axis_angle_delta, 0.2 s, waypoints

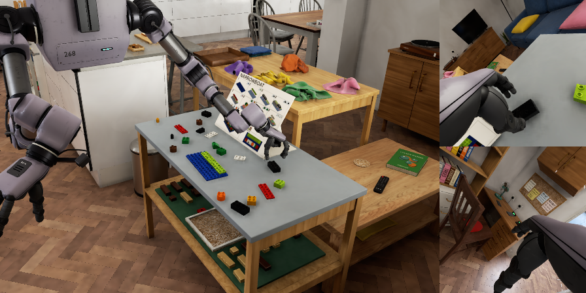R 662 -347 341, 5 -29 -96, 52 -81 27, 96, tips 15 -12 123, 26 105 124, 5 106 125, -16 106 122, -40 102 103. L 321 636 63, 0 0 -100, -25 -97 0, 55, tips 15 -12 125, 24 -82 126, 5 -81 125, -11 -40 67, -27 -38 59. Base. Camera 1435 -353 869, -75 48 -46, 54 84 1

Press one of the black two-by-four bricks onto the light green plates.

right position: 0.0 0.0 0.0; thumb: 0.0 0.0 0.0; index: 0.0 0.0 0.0
left position: 0.0 -0.1 -1.0; rotation: -0.36 -0.23 0.90 0.1; gripper: 4.6; thumb: 0.0 -0.6 0.0; index: -0.1 0.5 0.0; middle: 0.0 0.5 0.0; ring: 0.0 0.0 -0.1; little: 0.0 0.0 0.1
base: 0.0 0.0 0.0
